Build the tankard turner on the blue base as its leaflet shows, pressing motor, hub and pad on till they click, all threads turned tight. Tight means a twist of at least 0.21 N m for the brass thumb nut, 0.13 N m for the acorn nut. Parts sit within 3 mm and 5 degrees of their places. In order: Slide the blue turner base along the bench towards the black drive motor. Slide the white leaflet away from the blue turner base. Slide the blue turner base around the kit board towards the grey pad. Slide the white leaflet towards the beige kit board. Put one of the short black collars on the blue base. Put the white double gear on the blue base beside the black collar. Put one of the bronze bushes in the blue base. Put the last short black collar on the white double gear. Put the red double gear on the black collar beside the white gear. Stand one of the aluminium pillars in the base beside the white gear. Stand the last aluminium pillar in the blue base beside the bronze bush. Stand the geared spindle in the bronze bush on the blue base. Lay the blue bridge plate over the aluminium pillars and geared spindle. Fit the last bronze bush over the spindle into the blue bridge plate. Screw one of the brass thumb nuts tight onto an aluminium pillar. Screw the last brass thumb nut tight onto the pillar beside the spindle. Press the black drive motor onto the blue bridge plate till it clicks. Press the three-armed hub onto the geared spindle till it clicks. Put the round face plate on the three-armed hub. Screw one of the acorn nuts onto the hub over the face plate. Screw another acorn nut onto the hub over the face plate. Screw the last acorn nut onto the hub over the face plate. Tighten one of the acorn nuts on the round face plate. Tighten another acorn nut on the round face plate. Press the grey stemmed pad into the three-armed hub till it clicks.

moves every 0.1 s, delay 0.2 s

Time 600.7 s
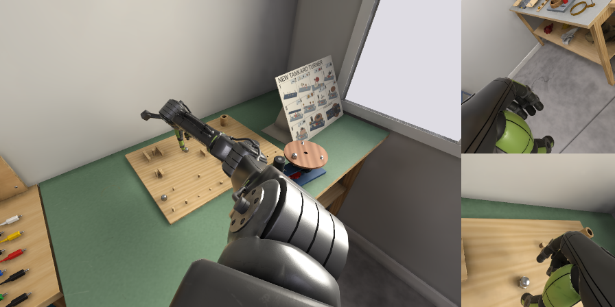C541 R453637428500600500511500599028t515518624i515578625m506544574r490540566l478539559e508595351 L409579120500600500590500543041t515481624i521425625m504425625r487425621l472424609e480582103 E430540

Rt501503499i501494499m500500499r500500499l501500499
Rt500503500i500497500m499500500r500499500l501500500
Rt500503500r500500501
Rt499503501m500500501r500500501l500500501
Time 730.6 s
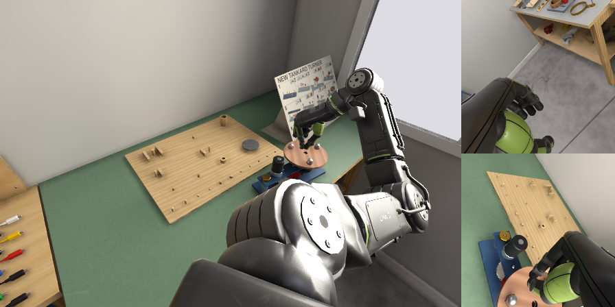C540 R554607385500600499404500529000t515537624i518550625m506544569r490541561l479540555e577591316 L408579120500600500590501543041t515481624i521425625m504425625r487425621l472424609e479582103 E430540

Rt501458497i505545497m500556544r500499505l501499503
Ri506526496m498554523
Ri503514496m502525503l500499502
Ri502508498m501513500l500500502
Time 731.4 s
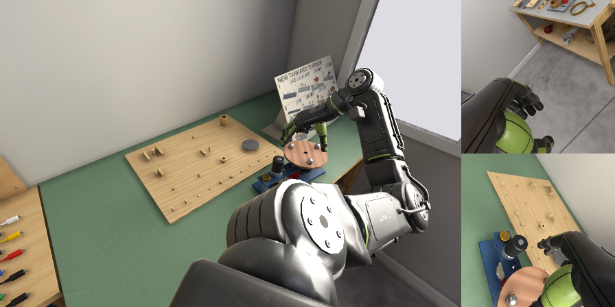C540 R554607385500600499404500529096t515487623i524606624m506606626r490540566l479539560e577591316 L408579120500600500590501543041t515481624i521425625m504425625r487425621l472424609e479582103 E430540

R493501509500506500500t500508502i500494501
R485502519500513500500
R477504531501521500500t500504501i500504499m499500500
R471507539501527500500t500507501i500504499m500498500r500500498l500500499
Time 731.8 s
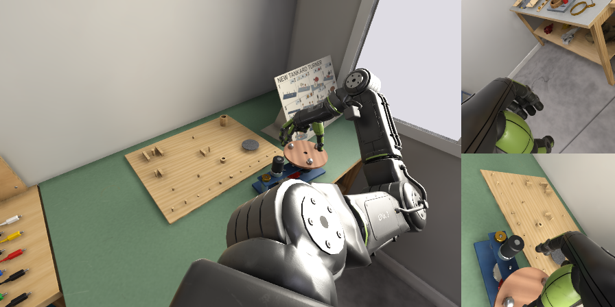C540 R551607389500600499408500539090t515494624i524596627m507601626r490540566l479539559e575591318 L408579120499600500590501543041t515481624i521425625m504425625r487425621l472424609e479582103 E430540

R467510544501529500500t499500500i500503498r500500501l500501500
R467514545501527500500t500502500i500502499r500501500
R468520544501522500500t500505501i500499500m500497500r500501498l500501498
R468526543501517500500t500498500i500500499m500499500r499500500l500499500
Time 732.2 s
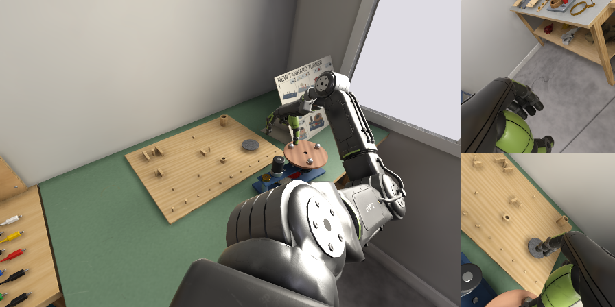C540 R539612407500600499430501571088t515496625i524599626m507600626r490540566l479539559e570593325 L408579120500600500590500543041t515481624i521425625m504425625r487425621l472424609e479582103 E430540

R470530541501512500500i500499500r500499501l500499501
R472532539501508500500t500495499m500501500r500500502l500500501
R474532536501506500500r500500501l501500501
R477530531501506499500
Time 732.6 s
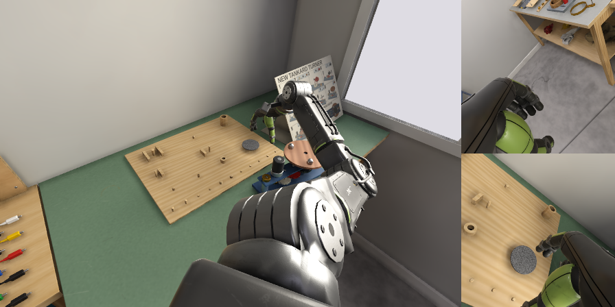C541 R526625424500600499445501583089t515495625i524600625m507599626r490540566l478539559e560592336 L409579120500600500590500543041t515481624i521425625m504425625r487425621l472424609e479582103 E430540

R485525520
R493518508502502500500
R498509501
R500502499
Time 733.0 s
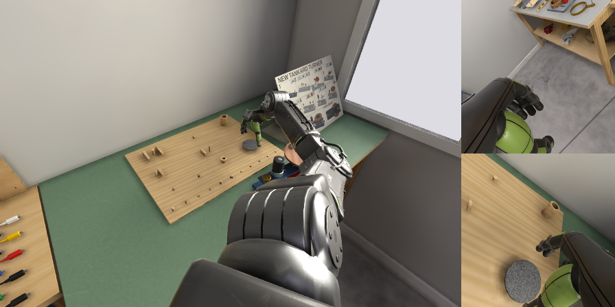C541 R519636433500600499450501587090t515494625i524600626m507599625r490540566l479539560e553592342 L409579120500600500590501543041t515481624i521425625m504425625r487425621l472424609e480582103 E430540

hold
hold
hold
hold
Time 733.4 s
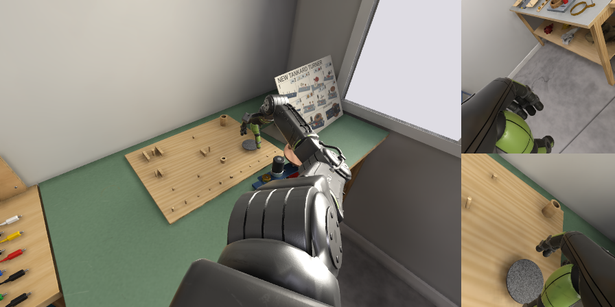C541 R519637433500600500450500587090t515494625i524600626m507599625r490540566l479539560e553592341 L409579120500600500590501543041t515481624i521425625m504425625r487425621l472424609e479582103 E430540

hold
R500499499
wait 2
R499501500t500501500i500499500m500499500
R499506500t500502500
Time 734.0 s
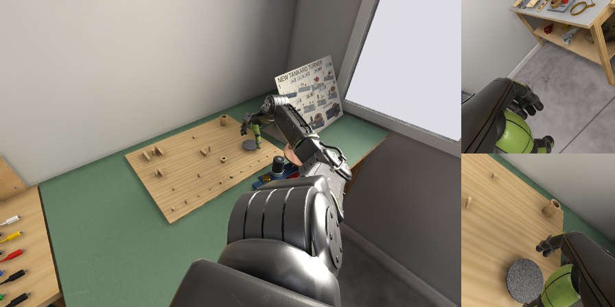C541 R520637433500600500450500587090t515494625i524600626m507599625r490540566l479539560e553592341 L409579120500600500590501543041t515481624i521425625m504425625r487425621l472424609e479582103 E430540

R499512500t500507501i500497501m500497500r500500497l500500498
R499514500t500501500i500499500m500499500r500500499l500500499
R499511500t500505501i500497500m500497500r500500499l500500499
R499506500500499500500t500499500i500502500m500499500r500500501l500500501
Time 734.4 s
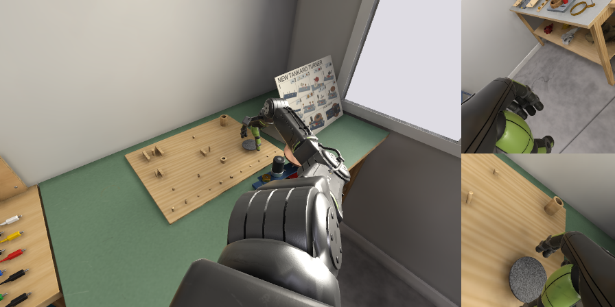C541 R520641433500600500450500587083t515499625i524597626m507597625r490540565l479539559e552594341 L409579120500600500590501543041t515481624i521425625m504425625r487425621l472424609e479582103 E430540

Rt500504500i500499500m500497500r500500499l500500499
Rt500498500i500500499m500499500r500500501l500500501
R499498499t500503500i500496500m500498500r500500499l500500499
Rt500498499i500499500m500501500r500500501l500500501
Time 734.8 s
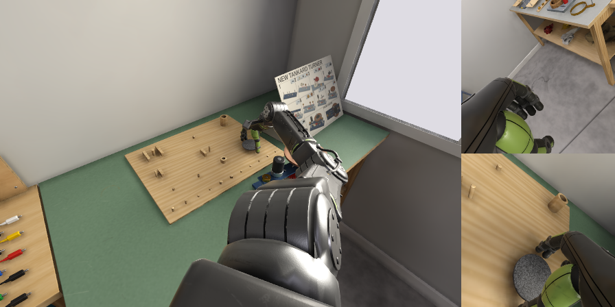C541 R520643433500600500449500586080t515501625i524596626m506595625r490540565l478539559e551594341 L409579120500600500590501543041t515481624i521425625m504425625r487425621l472424609e479582103 E430540

Rt500502500m500498500
Rt500501499i500497500m500495500
Rt500503500m500495500
Rm500495500
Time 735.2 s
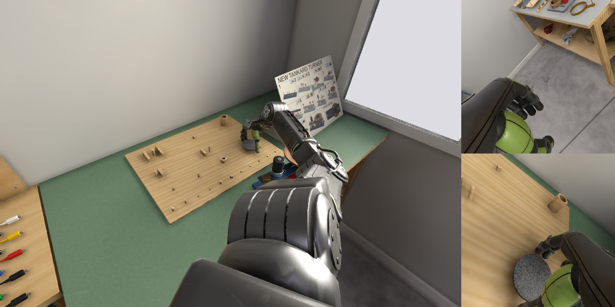C541 R520643433500600500449500586078t515501625i524595626m506593625r490540566l478539559e551594341 L409579120500600500590501543041t515481624i521425625m504425625r487425621l472424609e479582103 E430540

Rt500503500i500497500m500495500
Rt500503500i500497500m500495500
Ri500497500m500495500
Rt499500500i500497500m500501500
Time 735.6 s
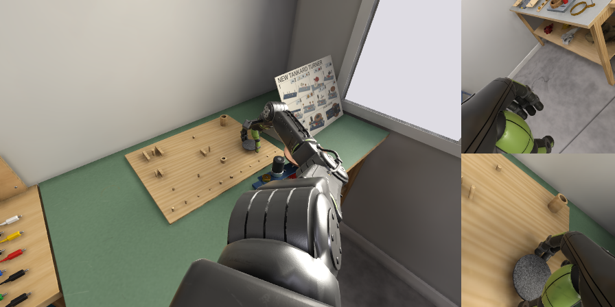C541 R520643433500600500449500586070t515504625i524590626m506588626r490540566l478539559e551594341 L409579120500600500590501543041t515481624i521425625m504425625r487425621l472424609e479582103 E430540

Rt500498500i500497500m500501500
Ri500497500
Ri500501500
Rt500505500i500499500m500497500
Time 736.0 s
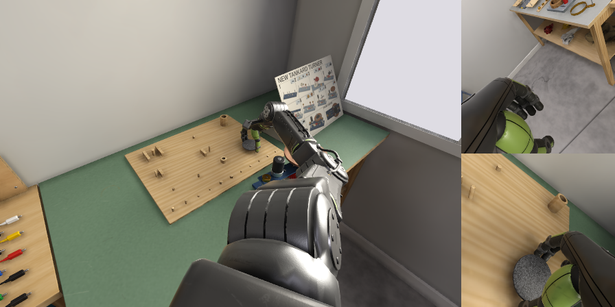C541 R520643433500600500449500586070t515503625i524588626m506588626r490540566l478539559e551594341 L409579120500600500590501543041t515481624i521425625m504425625r487425621l472424609e479582103 E430540

Rt500511500i500496500m500494499r500500497l501501498
Rt500515500i500493500m500492499l501501497
Rr500500497
Rt500514500i499493500m500491499r500500497l501500498
Rr500500497l500500498
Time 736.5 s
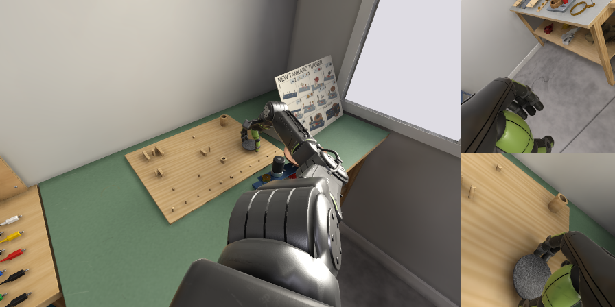C541 R520643433500600500449500586066t515506625i524587626m506587625r490540563l479540557e551594341 L409579120500600500590501543041t515481624i521425625m504425625r487425621l472424609e479582103 E430540

Rt501514499l500500498
Rm500492499r500500497l500500498
R499497500
R499489500r500501497l500501498
R500479499
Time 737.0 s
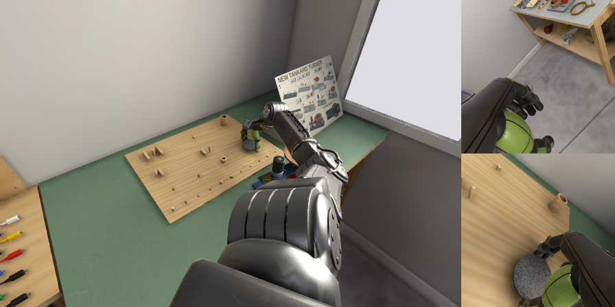C541 R520643433500600500449500586065t516506625i524587626m506587625r490540560l479540554e551594341 L409579120500600500590501543041t515481624i521425625m504425625r487425621l472424609e479582103 E430540

R505469494500501500500e513490497
R512463487t500514500r500501499l500501498
R520461479499501500500
R527462473499502500500
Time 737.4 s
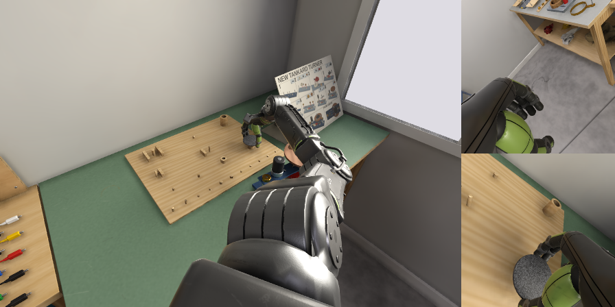C541 R522633432500600500450500587065t516506624i524587626m506587625r490541557l478541552e556591339 L409579120500600500590501543041t515481624i521425625m504425625r487425621l472424609e479582103 E430540

R531464471500502500500r499501499
R533466470500502500500
R534472467499502500500
R537479465499503500500
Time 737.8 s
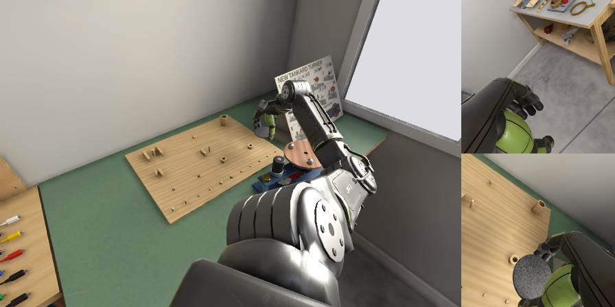C541 R534617421500600501452499588065t515506625i524587626m506587625r490542556l478542551e566592331 L409579120499600500590501543041t515481624i521425625m504425625r487425621l472424609e479582103 E430540

R539488463499503499500
R540497463499502500500e518506466
R538502465499502500500e511512469
R533505469499502500500e502517475
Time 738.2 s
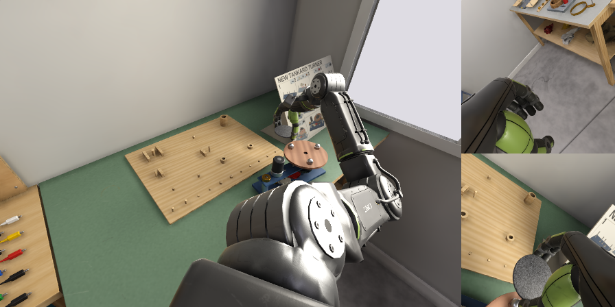C541 R550609406500600501456499590065t515506625i524587626m506587625r490542556l478542551e574595318 L409579120499600500590501543041t515481624i521425625m504425625r487425621l472424609e479582103 E430540

R519511482499502500500e498515484
R507515494
R500511499
R499504500
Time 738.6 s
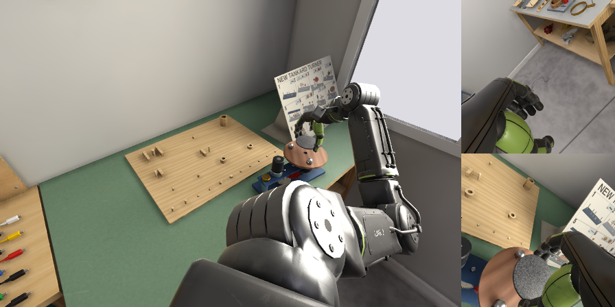C540 R562613395499600500459500591066t515506625i524587626m506587625r490542556l478542551e574601310 L408579120499600500590501543041t515481624i521425625m504425625r487425621l472424609e479582104 E430540

hold
hold
hold
R499502500
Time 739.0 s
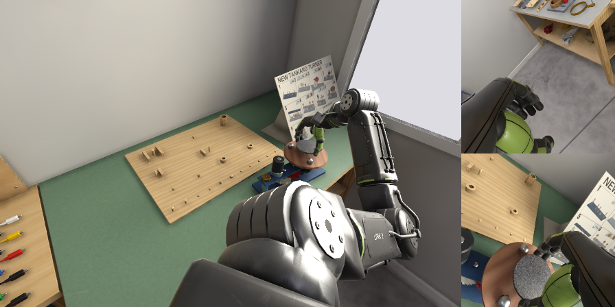C540 R562615395500600500459500591066t515506625i524587626m506587625r490542556l478542551e574601309 L408579120500600500590500543041t515481624i521425625m504425625r487425621l472424609e479582103 E430540

R499504501500500501500
R499505501
R499505501499500501500
R499505501
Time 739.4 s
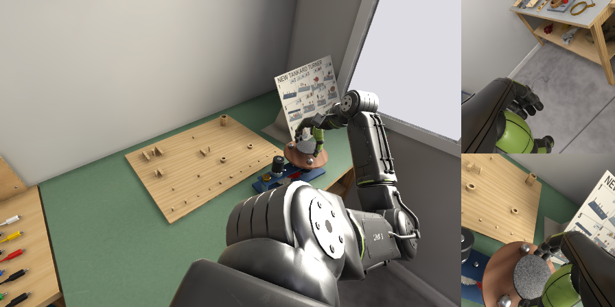C540 R562616395499600500459500591066t515506625i524587626m506587625r490542556l478542551e573602309 L408579120500600500590501543041t515481624i521425625m504425625r487425621l472424609e479582103 E430540

R499505501
R499505500
R499505500
R499505500
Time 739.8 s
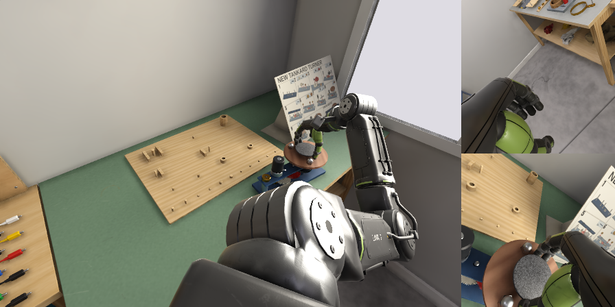C540 R562619395498600499459500591065t515506625i524587626m506587625r490542556l478542551e573603309 L408579120500600500590501543041t515481624i521425625m504425625r487425621l472424609e479582103 E430540

R499505500
R499506499500500500500
R499499500
hold
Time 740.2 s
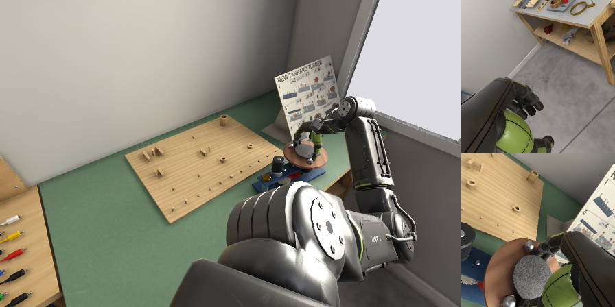C540 R562620396498600500459499591065t515506625i523586626m506586625r490542556l478542551e573603309 L408579120500600500590500543041t515481624i521425625m504425625r487425621l472424609e479582104 E430540

R500500501
hold
hold
hold
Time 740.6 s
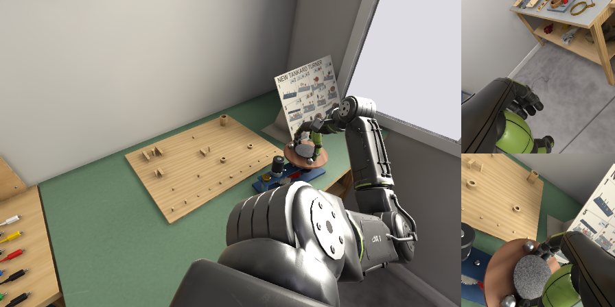C540 R562620395498600499459500591065t515506625i523586626m506586625r490542556l478542551e573603308 L408579120500600500590500543041t515481624i521425625m504425625r487425621l472424609e479581103 E430540

Rt500508500i500496500m500495500r500501500
Rt500501500i500499500m500499500r500501500
Rt500498500i500502500m500502500r500499500
Rt500497500i500504500m500504500r500499500
Rm500503500
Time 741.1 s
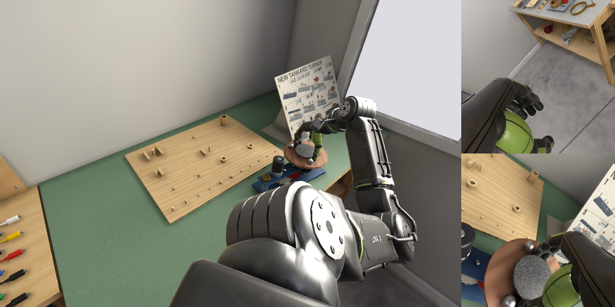C540 R562620395498600499459500591067t515505625i524587626m506587625r490543556l478542551e573603308 L408579120500600500590501543041t515481624i521425625m504425625r487425621l472424609e479582103 E430540

hold
hold
Rm500501500
R499497500t500501500
